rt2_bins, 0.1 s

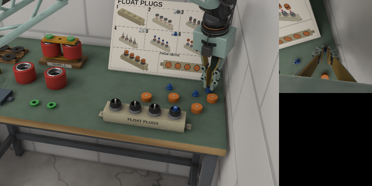R 915 -675 39, 19 -9 -98, -42 -91 0, 13. Base. Camera -65 -571 661, 80 14 -58, 18 -98 2

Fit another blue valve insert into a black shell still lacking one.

0 126 129 133 128 128 128 244 128 128 128
